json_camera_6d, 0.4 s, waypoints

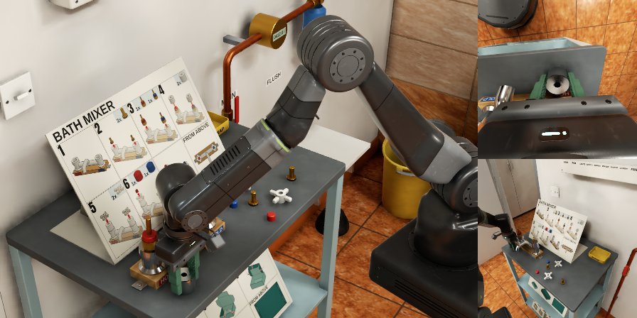R -106 239 1478, 0 83 56, -58 46 -67, 41. Base. Camera 1046, 0 -83 -56
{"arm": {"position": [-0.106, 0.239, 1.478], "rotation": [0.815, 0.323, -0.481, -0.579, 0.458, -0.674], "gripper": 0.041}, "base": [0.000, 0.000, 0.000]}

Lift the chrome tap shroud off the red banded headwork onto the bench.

{"arm": {"position": [-0.106, 0.239, 1.479], "rotation": [0.815, 0.324, -0.480, -0.579, 0.458, -0.674], "gripper": 0.060}, "base": [0.000, 0.000, 0.000]}
